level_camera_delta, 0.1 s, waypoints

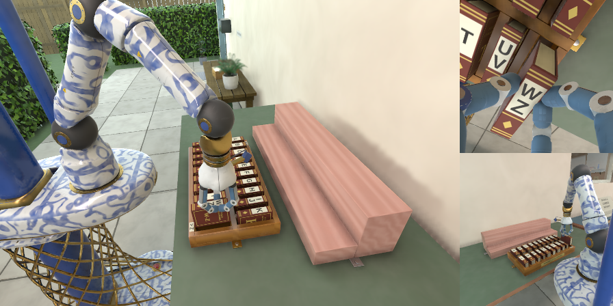R -60 449 447, -8 100 6, 13 7 -99, 16, tips 0 -24 146, 6 11 142, -6 10 142. Base. Camera 1430, -4 55 84, 100 7 0

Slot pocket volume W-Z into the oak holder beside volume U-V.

R500524499500500499486t500523489i490487491m510487491 B500500500
